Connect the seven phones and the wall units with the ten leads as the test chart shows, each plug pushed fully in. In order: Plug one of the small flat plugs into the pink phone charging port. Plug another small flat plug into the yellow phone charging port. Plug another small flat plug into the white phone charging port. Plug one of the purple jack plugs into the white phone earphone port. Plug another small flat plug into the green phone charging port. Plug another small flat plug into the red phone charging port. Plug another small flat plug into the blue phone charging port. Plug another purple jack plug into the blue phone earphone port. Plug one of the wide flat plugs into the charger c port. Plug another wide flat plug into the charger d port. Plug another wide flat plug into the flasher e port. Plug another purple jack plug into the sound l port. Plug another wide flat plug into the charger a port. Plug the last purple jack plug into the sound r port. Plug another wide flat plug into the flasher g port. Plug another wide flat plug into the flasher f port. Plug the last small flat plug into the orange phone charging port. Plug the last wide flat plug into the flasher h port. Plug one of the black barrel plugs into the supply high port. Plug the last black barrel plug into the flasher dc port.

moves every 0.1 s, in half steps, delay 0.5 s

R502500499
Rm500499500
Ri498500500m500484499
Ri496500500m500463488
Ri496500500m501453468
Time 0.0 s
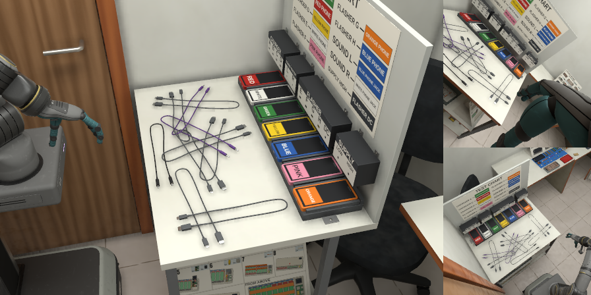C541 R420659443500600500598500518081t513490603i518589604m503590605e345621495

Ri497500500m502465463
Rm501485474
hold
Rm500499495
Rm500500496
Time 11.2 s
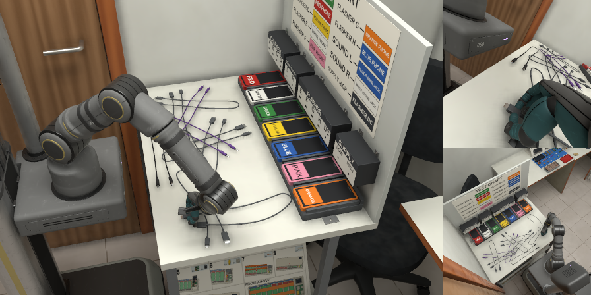C541 R475740457470595494480500598001t515529589i515548591m505537560e445644461

R500484500
hold
Ri501493496m500501498
hold
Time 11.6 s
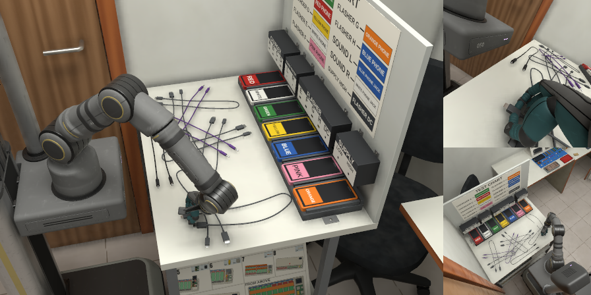C541 R475739457470595494480500598002t515528589i516548591m505537556e445644461

hold
R500482500
R502466499500502500500
R507462501500512500500
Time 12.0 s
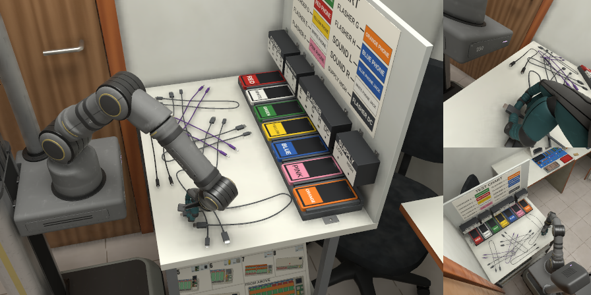C541 R475736457470595494480500598002t515528590i516548592m505537554e444643462

R513470505500526500500
R519474509501540502500
R524474511501552502500
R527472512501558502500
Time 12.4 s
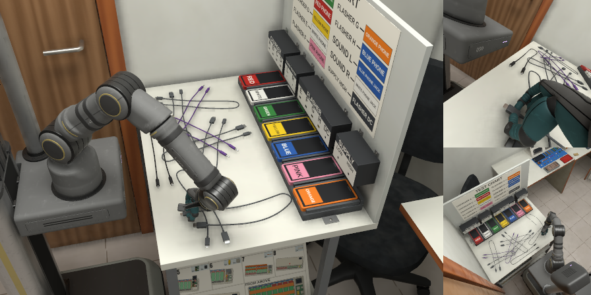C541 R475736457470595494480500598002t515528590i515548592m505538553e444643462

R528474514501560502500
R530476515500560500500
R530476515500560500500
R530478515501560502500
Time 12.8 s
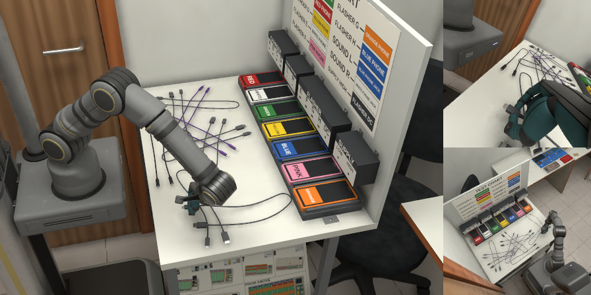C541 R477730458469595497492500600002t515528590i515548592m505538553e441640462

R531480517501560502500
R531482517501560502500
R530484520500560500500
R530484520500560500500
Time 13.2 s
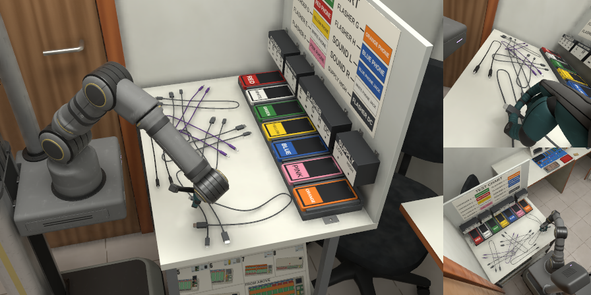C541 R482725460469595509527500596002t515528590i515548592m505538553e437637462

R532486519500560500500
R532488519500560500500
R533490521503560501500
R533492521502560499500
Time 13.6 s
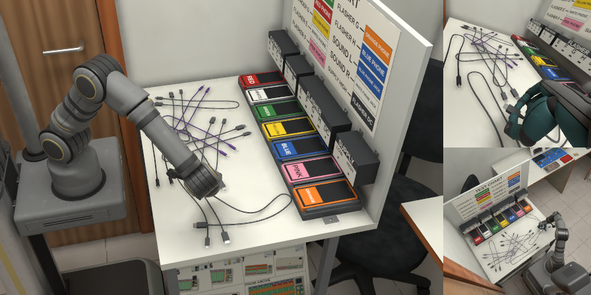C541 R488722464474594520564501577002t515528590i515548592m505538553e431632465

R533494521500560500500
R533494521500560500500t501508496i502492495
R533496521500558500500t501510495i502491494
R533498521502558499500t501509496i502492495
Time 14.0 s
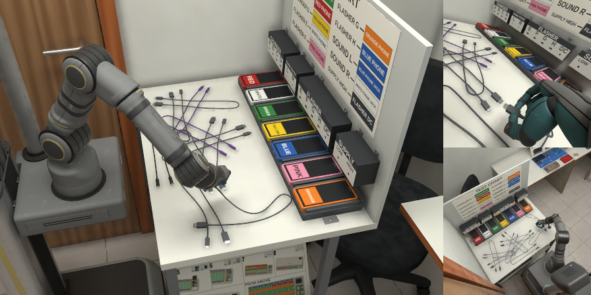C541 R493719467481594528585501553002t515528590i515548592m505538553e427629468

R535500522502560499500i501491495
R535502522502560499500t501511495i501489494
R535502522500560500500t501513494i501488493
R533504521500556500500t502514492i502487491
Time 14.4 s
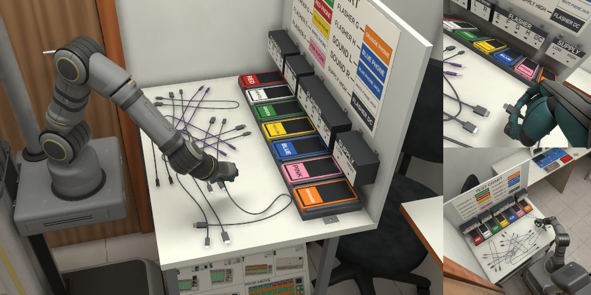C541 R500718471494594534599501515002t515528590i516548592m505538553e421625473

R530506520500554500500t502516491i502486490
R528508519500548500500t503516491
R527508517500544500500t502514492i502487492e520512583
R526504515500540500500t503516491i503486491e518520603
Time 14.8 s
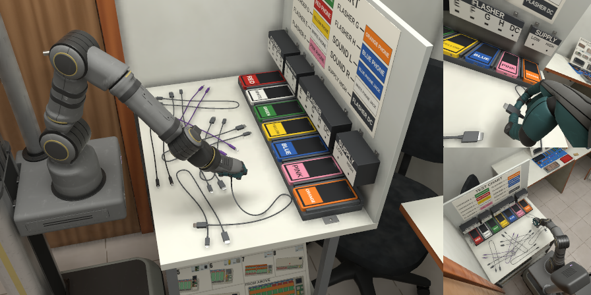C541 R506718475506594535598501479002t515528590i516547591m505538553e419625476

R527506517500542500500t502514492i502487492
R531508517500550500500t503516491i503486491
R537508519499556498500
R540506522498558496500
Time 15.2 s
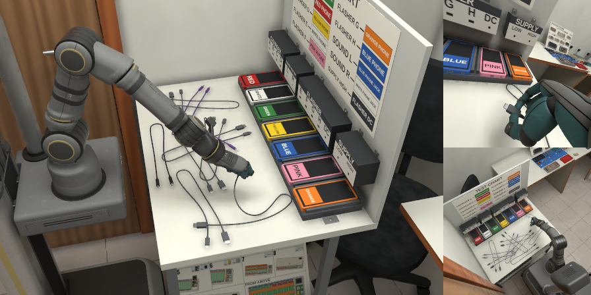C541 R511720478515593532588502453001t514529590i516547591m505538553e421625481

R540510522498560496500
R540514522500560496500
R542522521501556497500
R551532522499550498500
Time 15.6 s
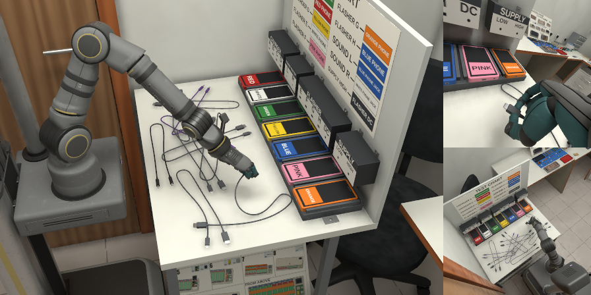C541 R516722480522594528573503432001t515529590i516547591m505538553e425630501

R556540519499538498500
R555544516
R543536510
R526522504
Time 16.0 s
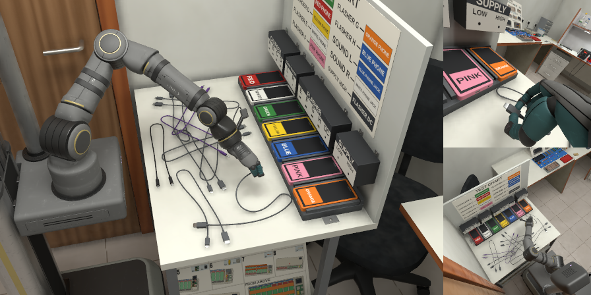C541 R523723484531593518545502411001t515529590i516547591m505538553e427653528

hold
Rt502512493i502489494
Rt501508496i501494497
Rt501507497
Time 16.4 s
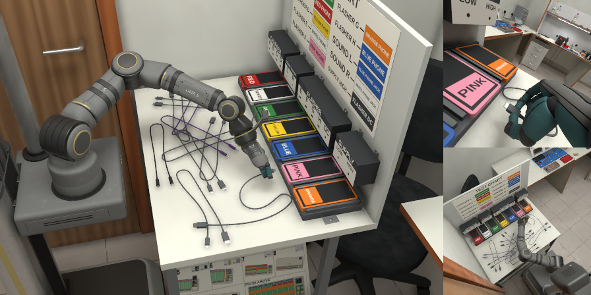C541 R533730487536593509522502402001t515529590i516547591m505538553e436673532

hold
hold
hold
R501498497
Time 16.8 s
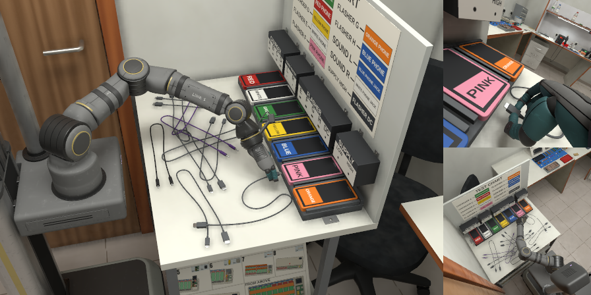C541 R536732488536593509521502402001t515529590i516547591m505538553e437674532

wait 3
R504500498499502507500
R506500499496502515500
R511502500493502520500
R511502500493500520500
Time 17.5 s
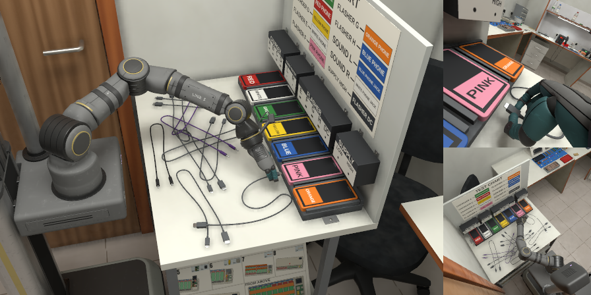C541 R536732488536593510522502402002t515528590i515548591m505538553e437674531

R508500499496500515500
R504500498
hold
hold
R500500500502498499500
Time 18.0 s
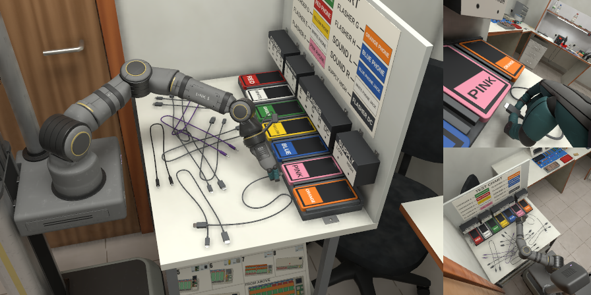C541 R536732488530595507521501402002t515528590i515548591m505538553e440675530

hold
R502500499
R504500498499498498500
R506500499
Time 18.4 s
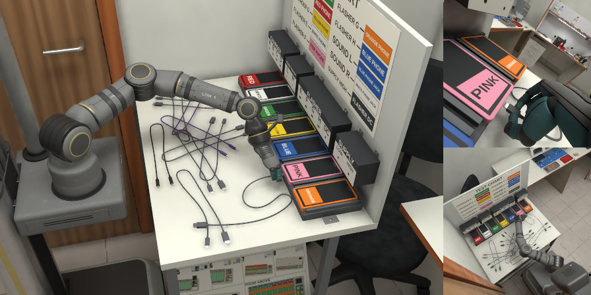C541 R537733488523597505521500402002t515528590i515548591m505538553e442676528

R507500501
R507500501493500499500
R505500502486500497500t501508496
R504500500481500495500
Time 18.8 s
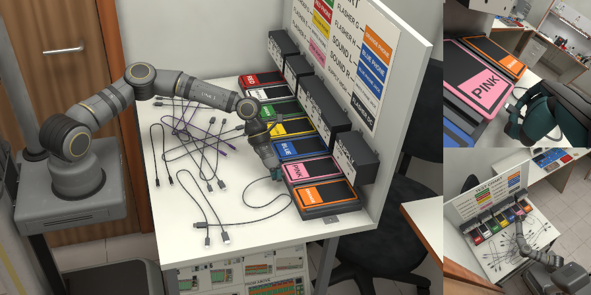C541 R537733488524597506521501402002t515528590i515548591m505538553e442676528

R504500500481500497500t502510495i502491495
R504500500495500498500t502511494i502490494
R504500500510500502500t502513493i502488493
R504500500524500505500t503514492i503487492
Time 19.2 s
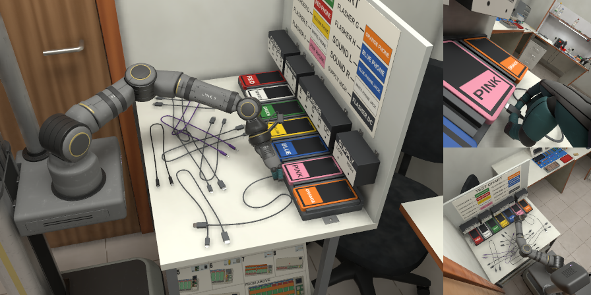C541 R538733488525597503522497402002t515529590i515548591m505538553e442678528

R504500498529500507500t503516491i503486491
R504500500529500507500
R504500498524500505500i503486492
R504500500510500502500e506498493
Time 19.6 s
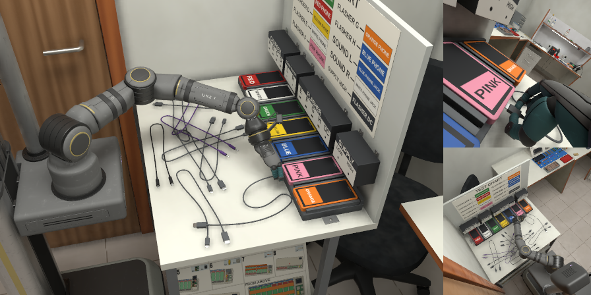C541 R538733488526597498522492403001t514529590i516548591m505538553e442680529

R503498501495500498500
R503498503486498497500
R503500503483498496500
R505500502
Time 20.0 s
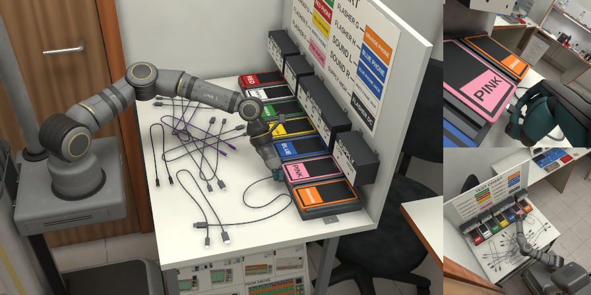C541 R538733488522597514521509403001t514529590i516548591m505538553e444673525

hold
R505500502497500499500
hold
hold
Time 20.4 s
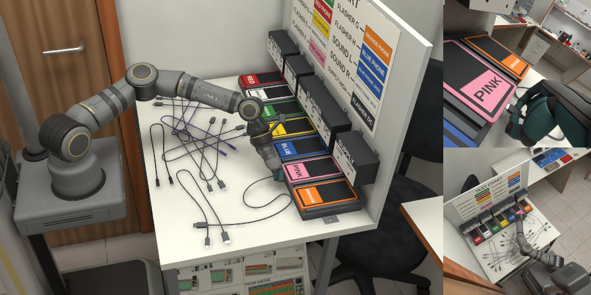C541 R538733488523597509522504403001t514529590i515548591m505538553e444676527

Rt505518489i504484490
R503500503t505520487i504482488
Rt505521486i504481487
R506500504
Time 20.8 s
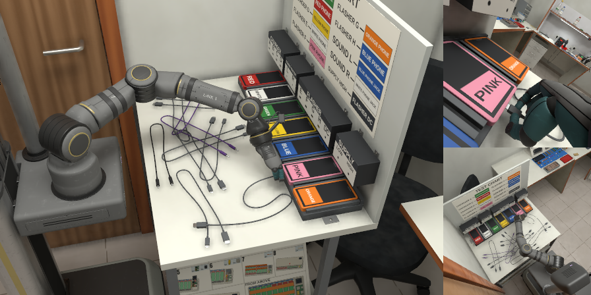C541 R539733488524597506522501402001t514529590i515548591m505538553e443677527

R509500505
R511500506
R511500506
R511500506
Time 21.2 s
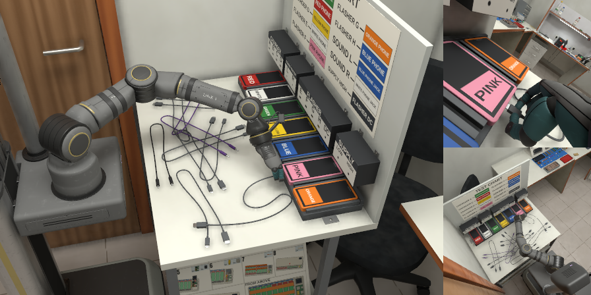C541 R539733488524597506522500402001t514529590i516547591m505538553e443677527

R511500506
hold
hold
hold
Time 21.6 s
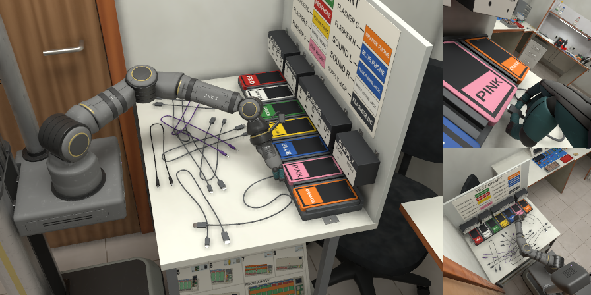C541 R539733488524597506522500402001t514530590i516548591m505538553e443677527

R503500501t504516490i503484491
R502500499t501506497i501494497
R502500499t500499500i500500501
R502500499t500499500i500501500
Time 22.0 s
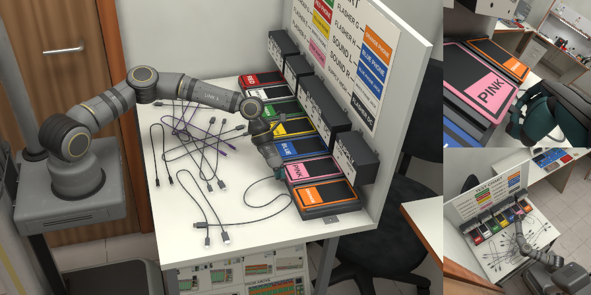C541 R540733489524597506522500402001t514530590i516548591m505538553e444678526

R495500498t500498500i500501500
R488502497t500498500i500502499
R478502494t500495500i500505499m500500501
R475502493i499506499m500499505
R480500493t500498500i499504500
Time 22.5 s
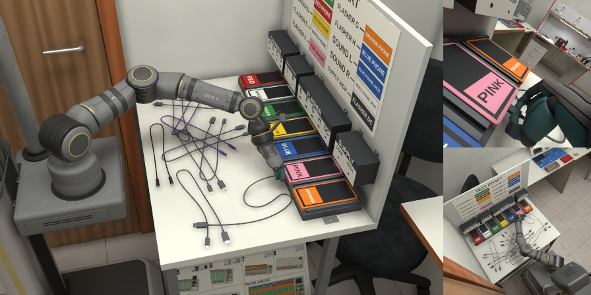C541 R540733489524597506522500402002t514529590i515549592m505538553e444677527

Rm500500505
Ri500500501m500500505
Rm500500504
Rm500500503
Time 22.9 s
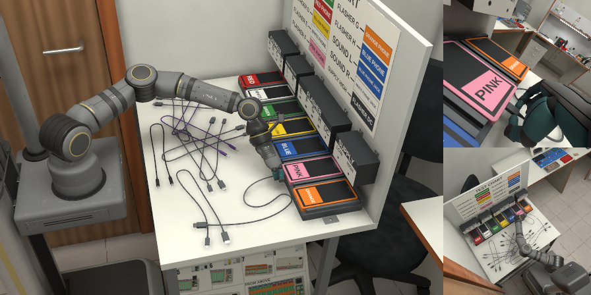C541 R538733488524597506522500402007t514525590i515552591m505538553e442677528

Rt501498501i500501500
R499488498m500500501
R495476498t500499500
R484462494
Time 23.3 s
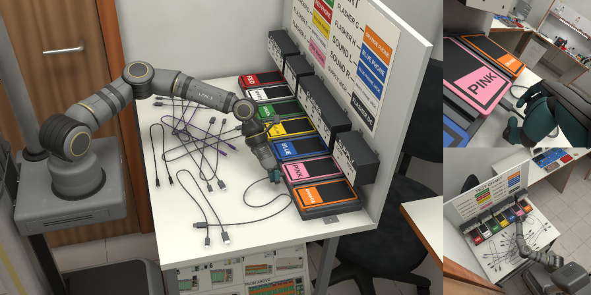C541 R535733488524597506522500402010t514524590i514556592m505537560e441676529

R472454495
R466440506
R467434521501496502500
R474442526498478505500
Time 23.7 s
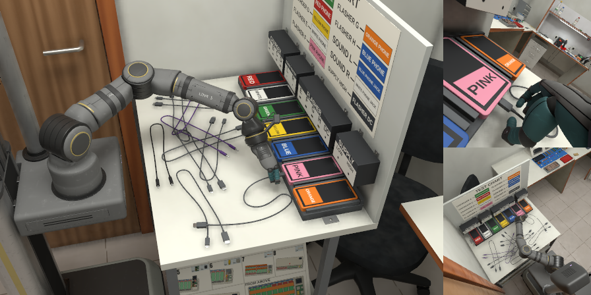C541 R535732488524597506522500402012t515522591i515556592m505537562e441676529

R482458525498456510500
R489472524496440511500e468442492
R491478524494434511500
R491480525491434510500
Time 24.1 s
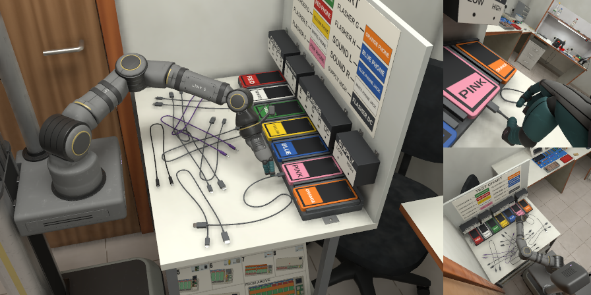C541 R531724488525597506522500403012t514522590i515557592m505537562e437670531

R492480527491434510500
R492482532491434510500
R493484534491432508500
R493484534490432507500
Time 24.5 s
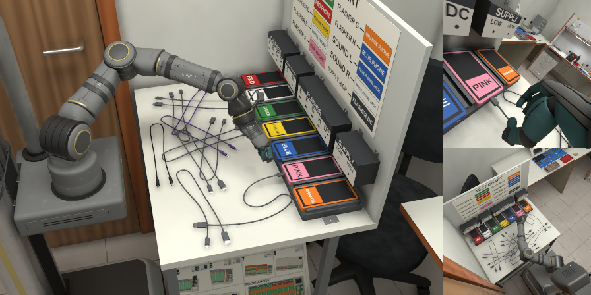C541 R527716494516598510551501414012t514522590i515557592m505537562e429659531

R493486534489432505500
R493488535489432505500
R492490538489432505500
R492490538488434503500
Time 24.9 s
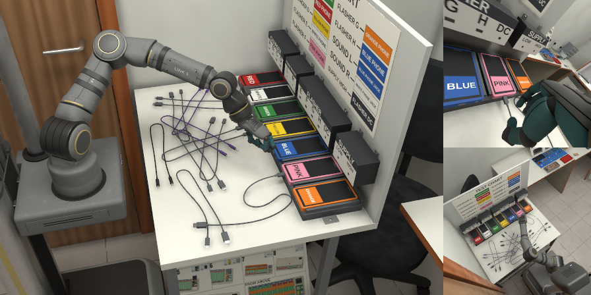C541 R526713498507599509578500437012t514522590i515557592m505537562e426650527

R491492539489434500500
R491492541489432500500e505472452
R491494541488432498500
R494494542488432497500
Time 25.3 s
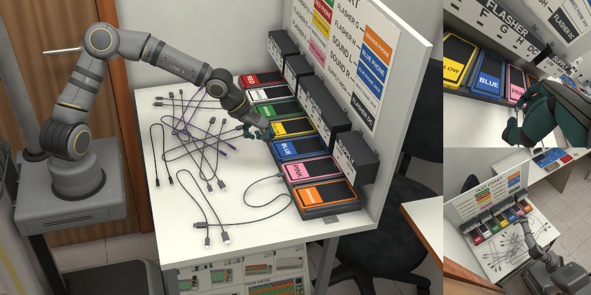C541 R524711504501600504596500473012t514522590i515557592m505537562e424640518

R493498540489432496500
R493498540489432496500
R491500541491432493500
R491502541492432492500
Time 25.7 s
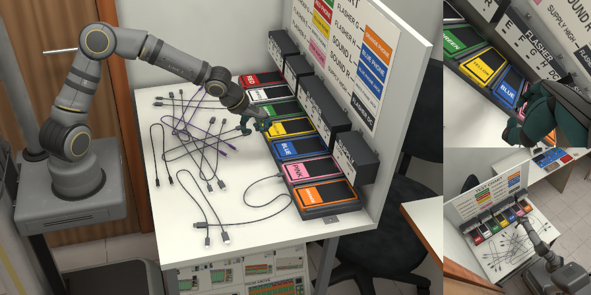C541 R523710511500600497599500513012t514522590i515557592m505537562e424633508

R491504539492434491500
R492506536493434490500
R492508536493432490500
R493510535495432489500
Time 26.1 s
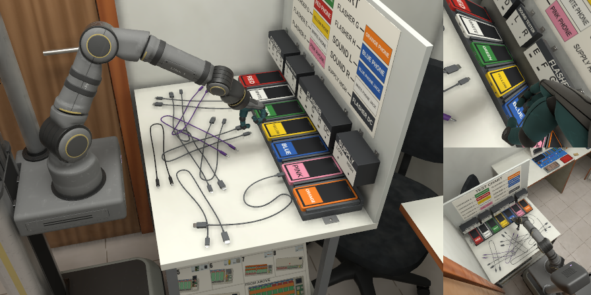C541 R521710518505599491586501552012t514522590i515557592m505537562e426631501

R495512535495432489500e528518499
R493512534497432488500
R492514532497432488500
R495516528499432487500
